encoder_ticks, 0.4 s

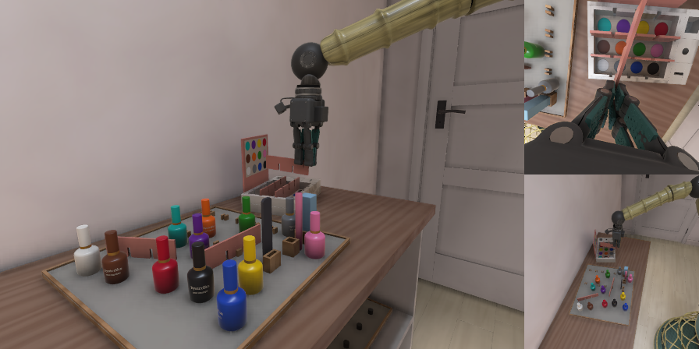R joints 163 55 4 102 -59 -67 26, 654 -576 142, 4 0 -100, -23 -97 -1, 3. Torso joints 479. Camera 433 110 256, 44 -87 -21, -90 -44 -3
3903,2674,2091,3208,1376,1281,2343,3,479

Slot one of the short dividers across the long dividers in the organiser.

3854,2717,2111,3104,1355,1257,2128,0,479
